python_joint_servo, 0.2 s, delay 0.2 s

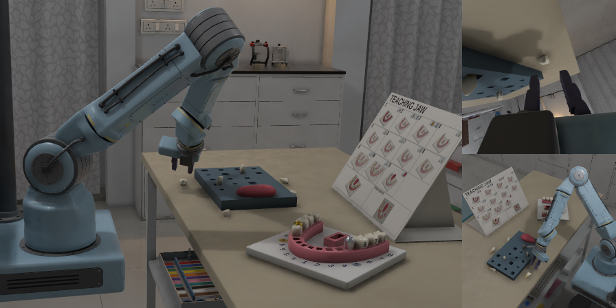R joints 23 48 69 135 -105 17 -126, 392 281 59, 9 59 -80, -92 35 16, 31. Torso joints 523. Base. Camera 41 -1372 494, 26 94 -23, 96 -26 3
arm.servo_j([0.401, 0.837, 1.198, 2.349, -1.826, 0.293, -2.200])
arm.gripper.move(0.031)
torso.move(0.523)
base.move(0.000, 0.000, 0.000)

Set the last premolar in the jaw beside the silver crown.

arm.servo_j([0.487, 1.020, 1.285, 2.390, -2.257, 0.382, -2.206])
arm.gripper.move(0.028)
